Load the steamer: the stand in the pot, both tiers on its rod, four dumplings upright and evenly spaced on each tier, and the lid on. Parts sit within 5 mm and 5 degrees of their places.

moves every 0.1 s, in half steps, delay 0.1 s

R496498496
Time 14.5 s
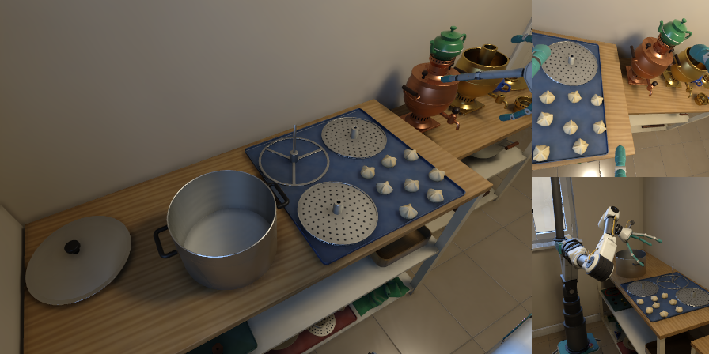C546 R621596413496556583600505501175t500404700i583548700m417548700e706584356

R493498498t500506500i495497500m505497500
R484502501t500512500i490494500m510494500
R479504503t500512500i490494500m510494500
R476506503t500511500i491495500m509495500
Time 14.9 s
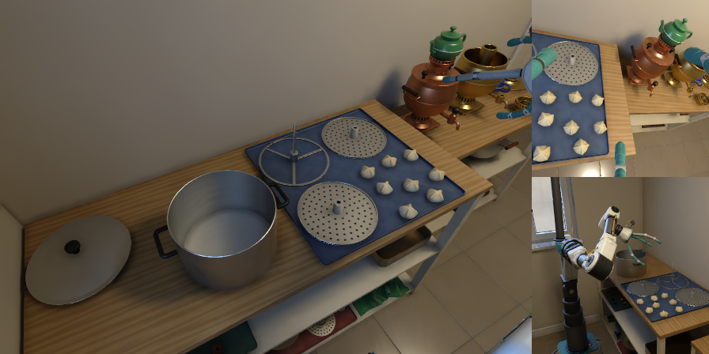C546 R620596413496556583600505501160t500414700i575543700m425543700e706583355

R480504502t500511500i490495500m510495500
Rt500511500i491495500m509495500
Rt500511500i491495500m509495500
R496496496t500511500i491494500m509494500
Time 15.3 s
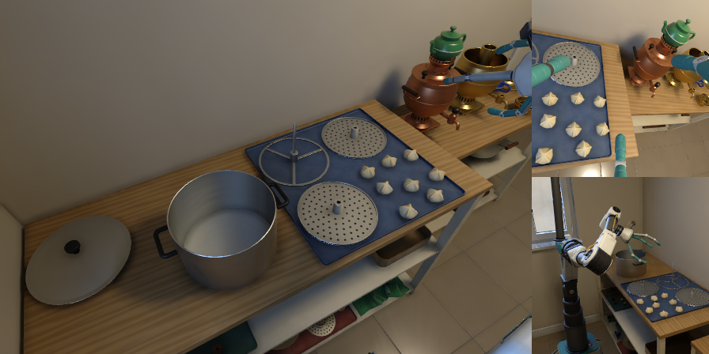C546 R618598414496556583600505501128t500430700i561536700m439536700e706577354

Rt500511500i491494500m509494500
Rt500511500i490494500m510494500
Rt500511500i490495500m510495500
Rt500511500i490495500m510495500
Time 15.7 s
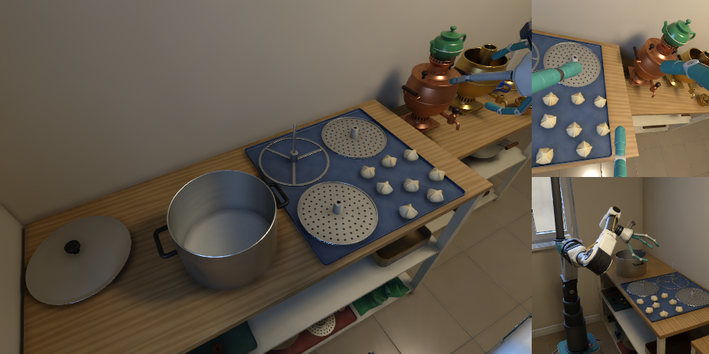C546 R617597414496556583600505501102t500444700i550529700m450529700e706577354

Rt500512500i490494500m510494500
R495494494t500512500i490494500m510494500
R495492494t500512500i490494500m510494500
Rt500512500i489494500m511494500
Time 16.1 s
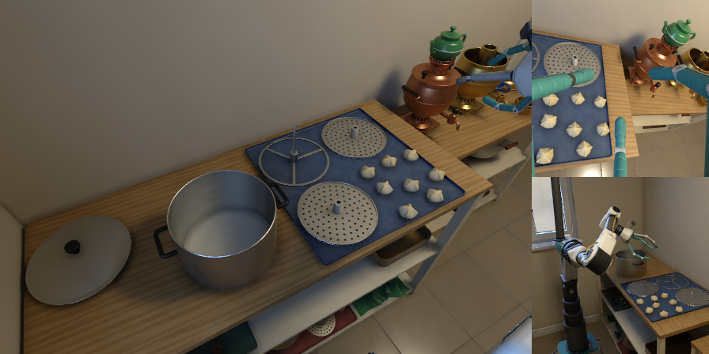C546 R617597414496556583600505501072t500460700i537522700m463522700e706577354

Rt500512500i489494500m511494500
Rt500506500i490494500m510494500
Rt500504500i495497500m505497500
Rt500505499i495497499m505497499
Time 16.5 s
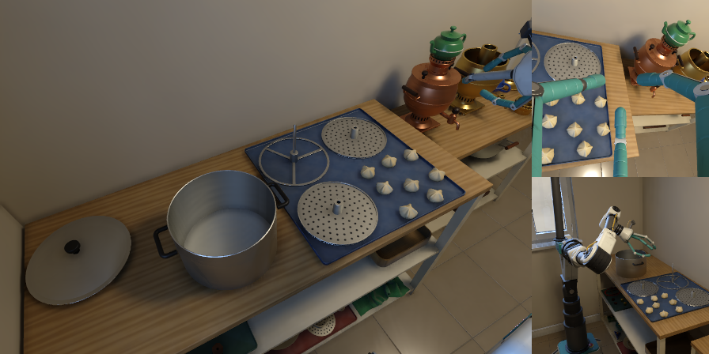C546 R617597414496556583600505501043t500472700i524514700m476514700e705576354

Rt500501500i499500500m501500500
Rt500499500 B502505500
B506517500
B511532500
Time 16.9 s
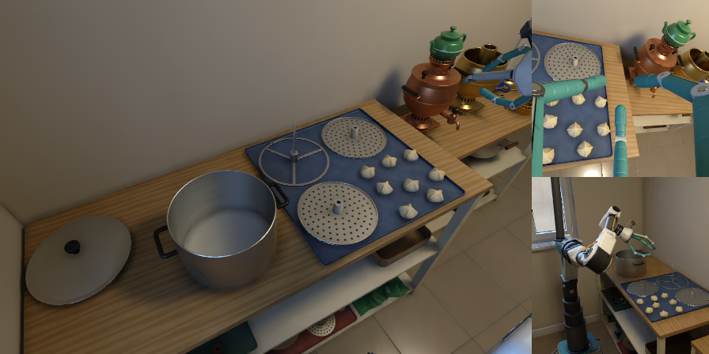C546 R617597414496556583600505501039t500474700i522513700m478513700e705576354

B514541499
B514542499
R486490491 B511533500
B506516500
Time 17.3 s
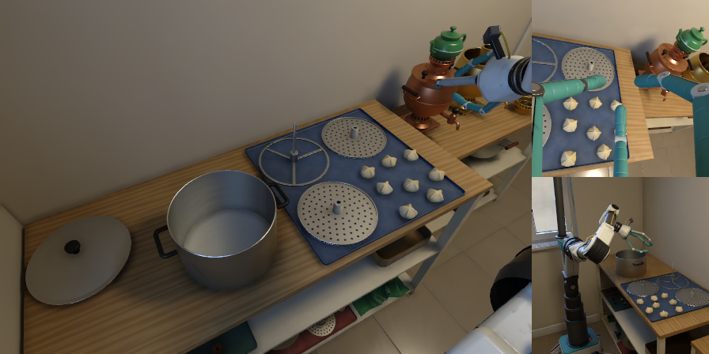C546 R597597409497556583600504501039t500474700i522513700m478513700e688570349

hold
hold
R521506508
hold
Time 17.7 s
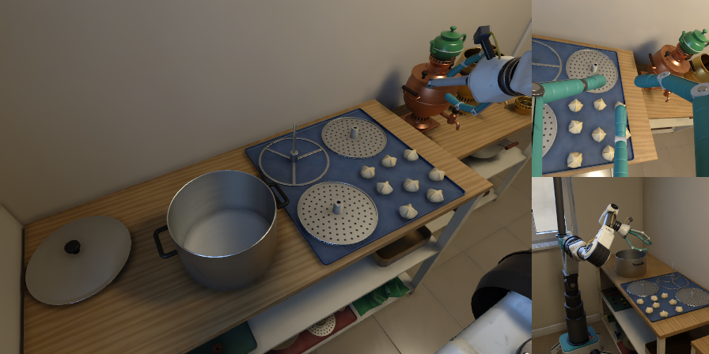C546 R596597410496556583600505501040t500474700i522513700m478513700e685579350

hold
hold
hold
hold
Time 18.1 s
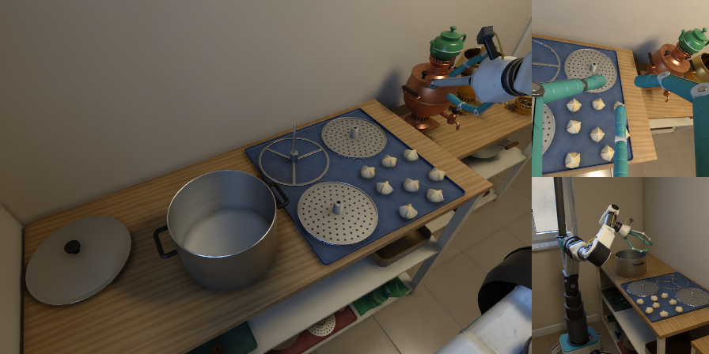C546 R597597410496556583600505501040t500474700i522513700m478513700e685576349

hold
hold
hold
hold
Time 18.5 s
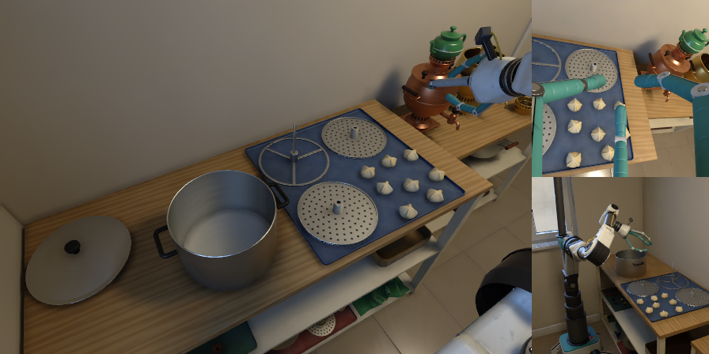C546 R596597409496556583600505501040t500474700i522513700m478513700e685576349

hold
hold
R497498497
R499502501498502504500
R500506508495502507500e505542509
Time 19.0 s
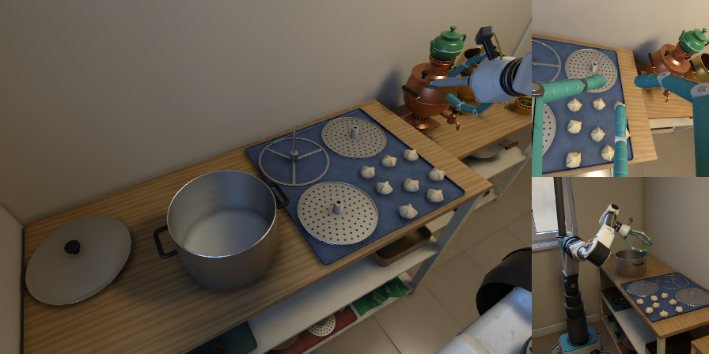C546 R596597409496556583600505501040t500474700i522513700m478513700e685576349

R501512516494504511500
R499516523492504515500e506562513
R496522528491506519500e503570519
R491528532489504521500e497580524
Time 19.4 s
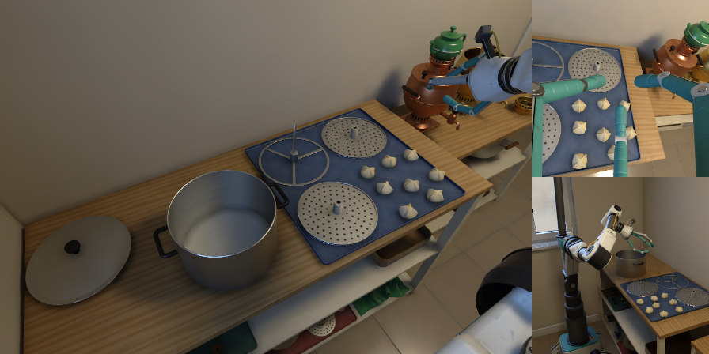C546 R597600412494559581599511499040t500474700i522513700m478513700e685580350

R483536537486504523500e494592532
R473540541486502526500e486596538
R460546545485502528500e477600548
R445550547483500526500e465600556
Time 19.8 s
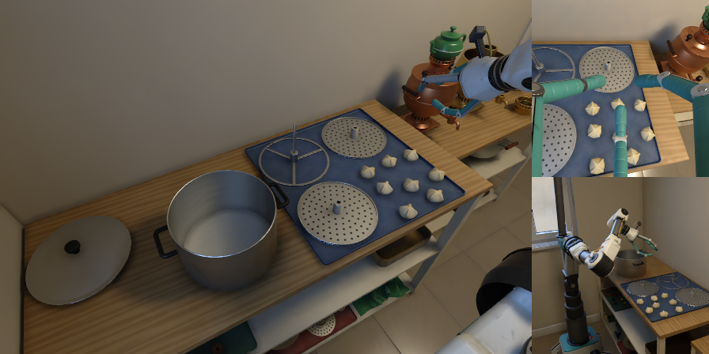C546 R594606419488564576597524495040t500474700i522513700m478513700e685589353

R427550545485496525500e450596564
R406550545485494522500e440578571
R390546543486492521500e438554565
R381544536486488518500e438536559
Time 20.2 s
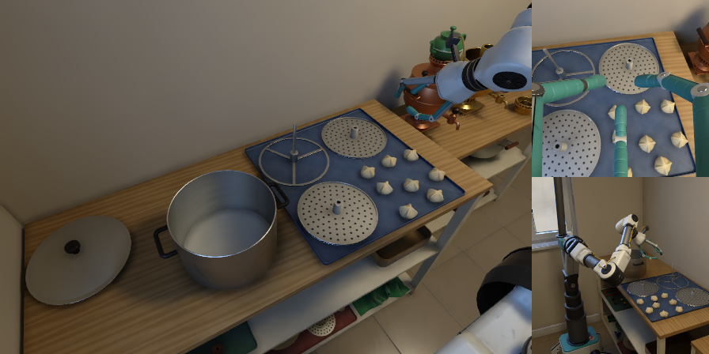C546 R583615426478568570593537494040t500474700i522513700m478513700e678606363

R373540527488486514500e435522559
R369536522491484508500e428512560
R365532515494484505500e426500559
R366526511499484501500e424490556
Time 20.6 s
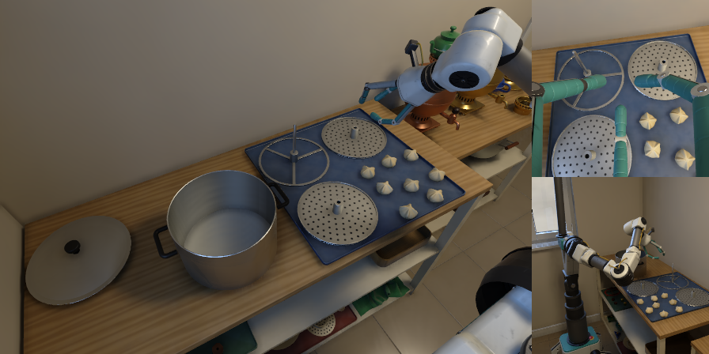C546 R563623431468571563590543498040t500474700i522513700m478513700e665612375

R371520504500484500500e423482552
R380514502502484496500e427474548
R391512499505486493500e434470541
R405508497506488492500e442466534
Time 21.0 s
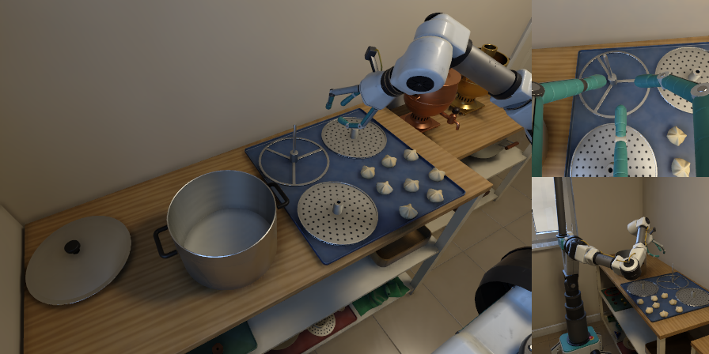C546 R542626432463572559591542505040t500474700i522513700m478513700e651609385

R418504496507490493500e446466527
R434502496507492493500e457468521
R446502498507492493500e465474515
R460500498e474480510
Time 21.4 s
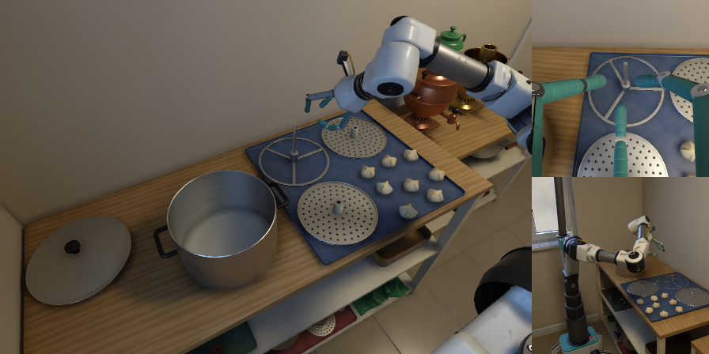C546 R529628432463571560592538512040t500474700i522513700m478513700e641604390

R475498496e486488505
R486498497501498499500
hold
hold
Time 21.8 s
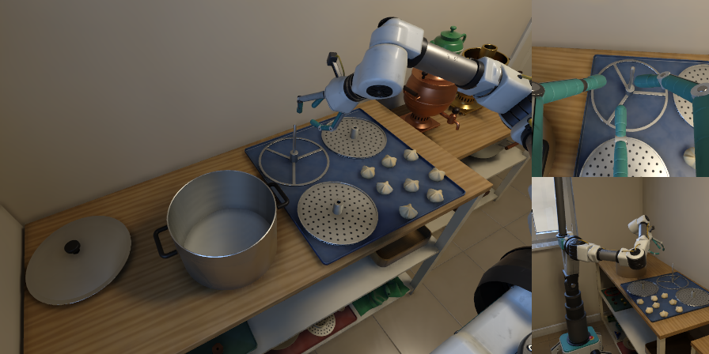C546 R525628432463571561592536514040t500474700i522513700m478513700e637601392

hold
hold
hold
R502498496
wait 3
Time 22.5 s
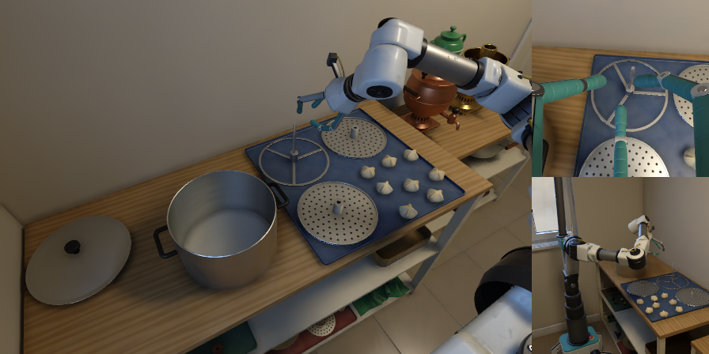C546 R526628432463571560592536514040t500474700i522513700m478513700e637601392

hold
R495502507493500495500t500498500i502501500m498501500
R491508519486500491500
R486518535475500485500
R481524547468500480500
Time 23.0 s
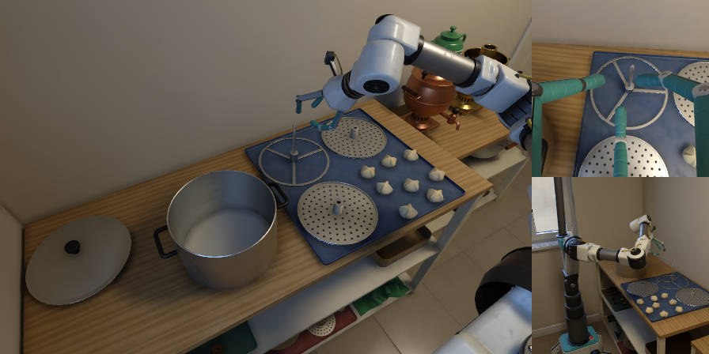C546 R525629434465574557593534513043t500472700i524514700m476514700e636601392

R478528556463500477500
R477530558461500476500
R476530560460500474500
R477532561460500474500
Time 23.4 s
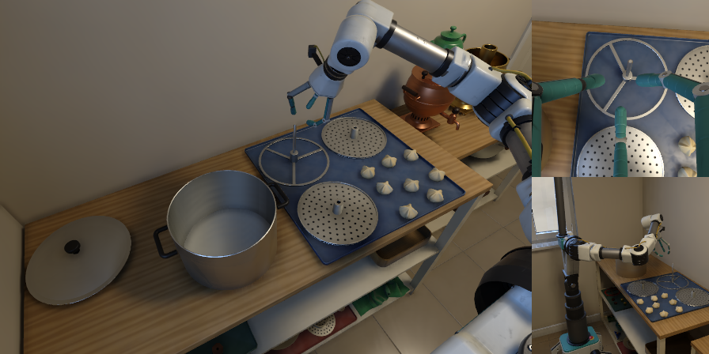C546 R523635442476588541597524507044t500472700i524514700m476514700e624600395

R477534561460500474500
R476534563459500475500
R476532560461502476500
R479532557463502477500
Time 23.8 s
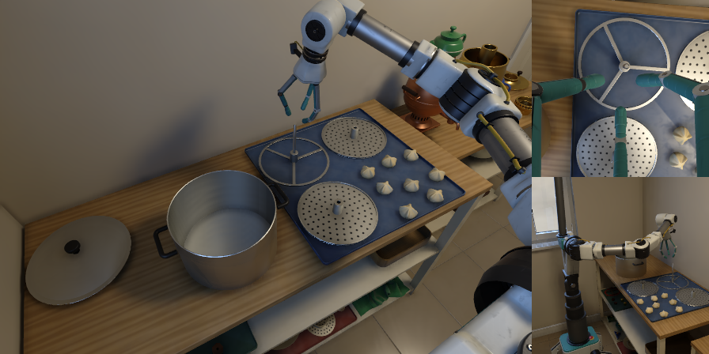C546 R520641451489598518599511503044t500472700i524514700m476514700e606597397

R482526546470502482500
R490520531478500485500
R496510517
R501504504496500496500
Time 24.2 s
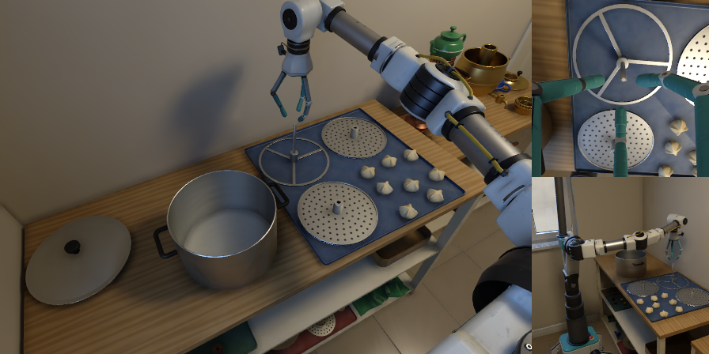C546 R517646458499600501600501502044t500472700i524514700m476514700e583592395

hold
hold
hold
R500498497
hold
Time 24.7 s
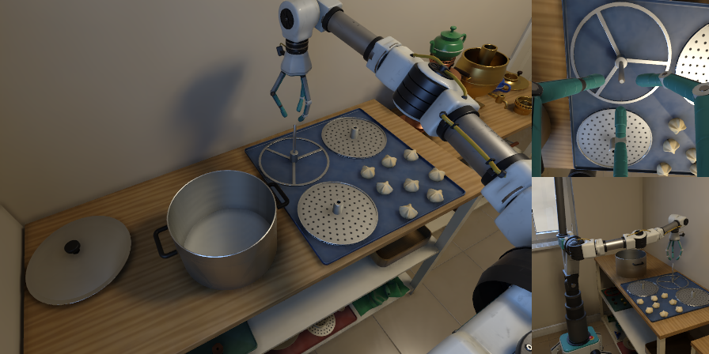C546 R518647458500600500600500502044t500472700i524514700m476514700e578591394

hold
R499516496
R500538494
R502570496
R502592496
R502610496
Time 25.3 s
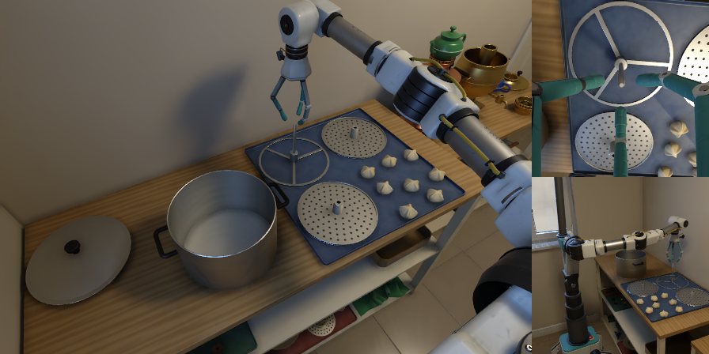C546 R518654458500600500600500502044t500472700i524514700m476514700e580596394

R502618496
R502618496
R502612496
R502596496
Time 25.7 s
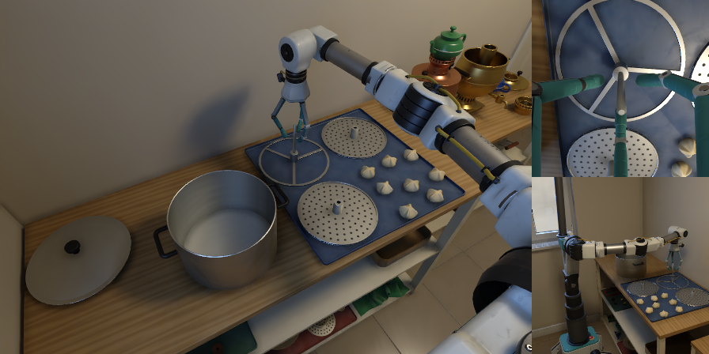C546 R518670458500600500600500502044t500472700i524514700m476514700e581603395

R500578494
R499560496
R499546496
R500530497
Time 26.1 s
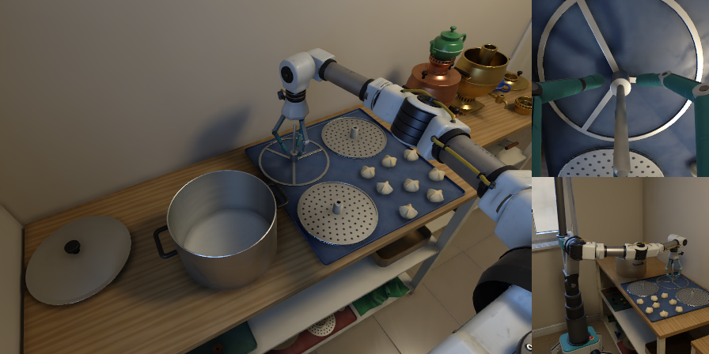C546 R518685458500600500600500502044t500472700i524514700m476514700e581611394

hold
hold
R500498494
hold
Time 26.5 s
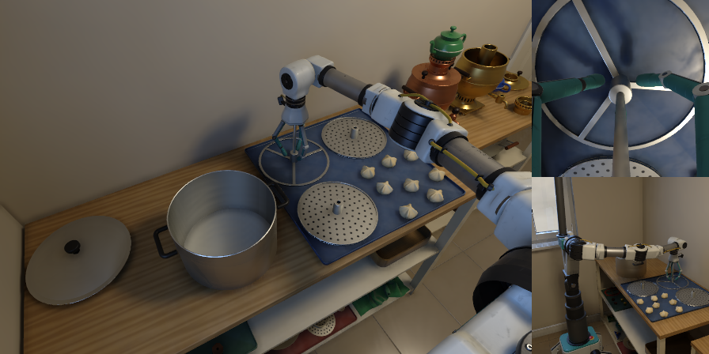C546 R518688458500600500600500502044t500472700i524514700m476514700e581612394

hold
Rt500503500i497498500m503498500
Rt500505500i495497500m505497500
Rt500505500i495497500m505497500
